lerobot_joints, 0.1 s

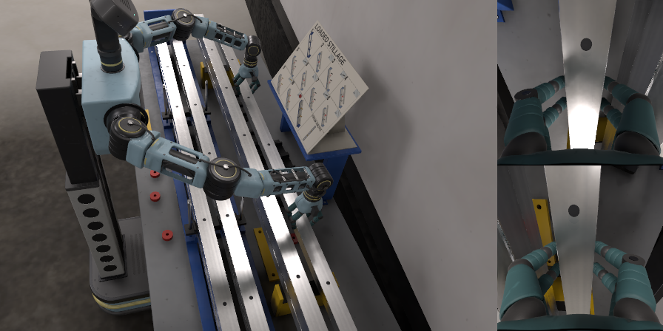R joints 77 37 -85 42 85 -82 5, 598 -379 151, -5 0 -100, 100 1 -5, 43, tips 19 -35 131, 19 24 131, -19 24 131, -19 -35 131. L joints 89 37 -114 51 106 -73 12, 589 352 150, -6 0 -100, -100 -1 6, 43, tips 18 35 131, 19 -25 131, -19 -25 131, -19 35 131. Torso joints 738. Base. Camera 136 -1065 1265, 23 64 -74, 96 -25 8
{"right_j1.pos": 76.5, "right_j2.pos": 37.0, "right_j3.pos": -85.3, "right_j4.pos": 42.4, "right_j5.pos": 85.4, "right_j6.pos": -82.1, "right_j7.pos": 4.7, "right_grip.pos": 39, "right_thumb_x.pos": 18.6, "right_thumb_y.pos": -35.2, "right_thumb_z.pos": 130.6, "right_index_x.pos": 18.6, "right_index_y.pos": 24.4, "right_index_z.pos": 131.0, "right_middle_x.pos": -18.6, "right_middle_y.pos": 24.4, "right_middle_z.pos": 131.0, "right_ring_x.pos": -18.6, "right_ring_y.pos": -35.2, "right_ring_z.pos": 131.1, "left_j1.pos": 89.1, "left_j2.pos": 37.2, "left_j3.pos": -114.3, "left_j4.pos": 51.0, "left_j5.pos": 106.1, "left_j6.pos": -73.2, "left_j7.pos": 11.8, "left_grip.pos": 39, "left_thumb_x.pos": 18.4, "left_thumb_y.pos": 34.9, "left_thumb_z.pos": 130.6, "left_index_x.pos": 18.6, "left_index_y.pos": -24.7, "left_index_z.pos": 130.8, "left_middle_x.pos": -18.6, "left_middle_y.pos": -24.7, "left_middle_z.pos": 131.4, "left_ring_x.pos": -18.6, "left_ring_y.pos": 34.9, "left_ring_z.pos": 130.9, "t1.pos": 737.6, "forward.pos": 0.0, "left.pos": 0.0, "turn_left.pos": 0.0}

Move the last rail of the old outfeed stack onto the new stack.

{"right_j1.pos": 84.1, "right_j2.pos": 41.5, "right_j3.pos": -86.9, "right_j4.pos": 50.9, "right_j5.pos": 87.5, "right_j6.pos": -88.4, "right_j7.pos": 8.7, "right_grip.pos": 25, "right_thumb_x.pos": 18.6, "right_thumb_y.pos": -9.7, "right_thumb_z.pos": 123.9, "right_index_x.pos": 18.6, "right_index_y.pos": -12.6, "right_index_z.pos": 112.0, "right_middle_x.pos": -18.6, "right_middle_y.pos": -12.7, "right_middle_z.pos": 111.9, "right_ring_x.pos": -18.6, "right_ring_y.pos": 3.2, "right_ring_z.pos": 117.2, "left_j1.pos": 97.7, "left_j2.pos": 41.4, "left_j3.pos": -114.4, "left_j4.pos": 57.7, "left_j5.pos": 105.9, "left_j6.pos": -78.8, "left_j7.pos": 13.8, "left_grip.pos": 25, "left_thumb_x.pos": 18.4, "left_thumb_y.pos": 9.0, "left_thumb_z.pos": 124.0, "left_index_x.pos": 18.6, "left_index_y.pos": 12.4, "left_index_z.pos": 111.8, "left_middle_x.pos": -18.6, "left_middle_y.pos": 12.6, "left_middle_z.pos": 112.7, "left_ring_x.pos": -18.6, "left_ring_y.pos": -5.1, "left_ring_z.pos": 116.7, "t1.pos": 739.0, "forward.pos": 0.1, "left.pos": 0.0, "turn_left.pos": 0.0}
